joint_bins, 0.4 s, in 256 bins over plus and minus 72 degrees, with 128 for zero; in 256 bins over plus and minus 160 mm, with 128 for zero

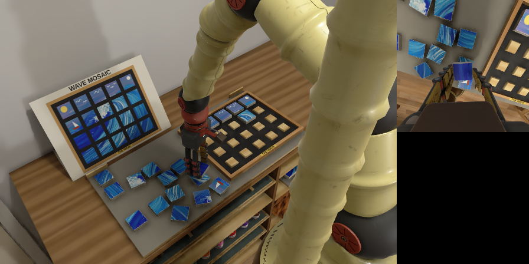R joints -16 20 37 98 1 25 -25, 513 145 95, -1 1 -100, 65 -76 -1, 50. Torso joints 263. Base. Camera -160 341 940, 68 -20 -70, -33 -94 -5

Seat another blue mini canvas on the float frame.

140 134 125 120 127 133 57 88 128 128 128 128
